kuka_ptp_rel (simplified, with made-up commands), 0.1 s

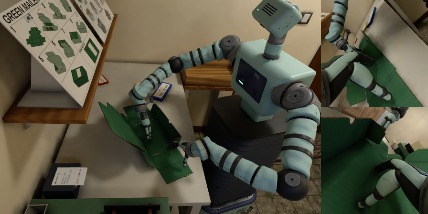R joints 63 34 -58 60 123 -73 -52, 550 -93 12, 1 3 -100, -8 100 3, 81, tips 13 -11 102, 18 90 104, 4 90 105. L joints 52 58 -64 110 82 -43 -16, 448 110 36, 22 -5 -98, -15 99 -8, 81, tips 13 11 103, 18 -90 104, 3 -89 105. Torso joints 237. Base. Camera 776 648 824, -29 -72 -64, -95 31 8

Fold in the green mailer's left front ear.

R: PTP_REL {A1 0.00, A2 0.02, A3 -0.01, A4 0.05, A5 -0.01, A6 0.02, A7 0.02}
R: GRIP(73.8)
L: PTP_REL {A1 1.57, A2 -2.27, A3 -0.64, A4 -2.64, A5 3.62, A6 -1.29, A7 -0.31}
